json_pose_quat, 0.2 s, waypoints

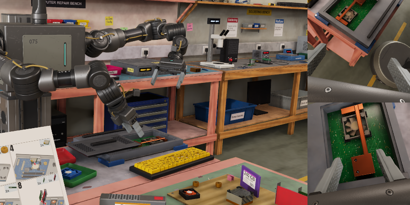R 546 159 865, -3 60 -80, 100 4 0, 61. L 394 426 1002, 30 -60 -74, -90 -44 0, 110. Camera 1819 -773 1327, -76 61 -22, 62 79 5
{"right": {"position": [0.546, 0.159, 0.865], "rotation": [0.229, -0.657, -0.685, -0.218], "gripper": 0.061}, "left": {"position": [0.394, 0.426, 1.002], "rotation": [0.189, 0.793, -0.492, 0.304], "gripper": 0.110}}

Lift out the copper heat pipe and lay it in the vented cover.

{"right": {"position": [0.546, 0.159, 0.840]}, "left": {"rotation": [0.188, 0.794, -0.492, 0.304]}}
